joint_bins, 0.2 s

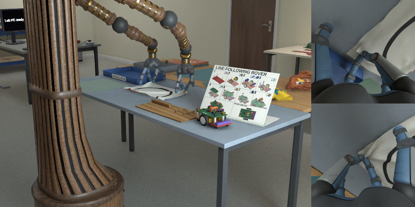R joints 23 65 -109 51 80 -60 -70, 781 -186 820, 0 0 -100, -26 96 0, 0, tips 0 -6 179, 116 0 177, 1 10 180, -116 0 177. L joints -37 56 91 54 -61 -69 67, 772 165 821, 0 0 -100, 0 -100 0, 0, tips 0 5 180, 116 0 177, -1 -12 180, -115 0 177. Torso joints 545. Base. Camera -1117 -2145 1467, 62 74 -27, 77 -64 -1

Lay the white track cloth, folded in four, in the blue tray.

125 127 130 122 131 127 123 0 128 128 128 128 128 128 128 128 128 128 128 128 130 128 127 124 127 129 130 0 128 128 128 128 128 128 128 128 128 128 128 128 128 128 128 128
